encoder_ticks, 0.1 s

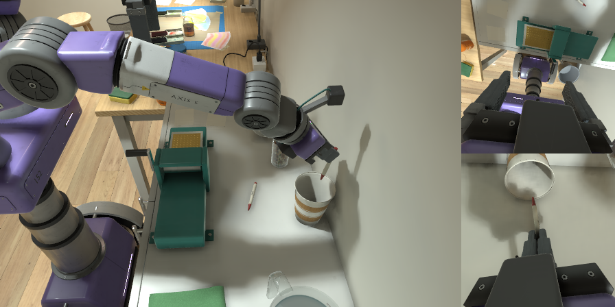R joints -4 65 -16 46 19 28 147, 779 -163 215, 68 18 -71, -26 97 0, 6. L joints -31 25 -1 86 -17 79 34, 429 29 382, 0 0 -100, 0 -100 0, 94. Torso joints 280. Camera 574 -595 647, 2 71 -70, 100 -4 -2
1998,2784,1862,2569,2261,2364,3719,6,1698,2333,2031,3029,1854,2950,2436,94,280

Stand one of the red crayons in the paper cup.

1998,2784,1863,2571,2261,2362,3717,0,1698,2334,2031,3029,1854,2950,2436,94,280
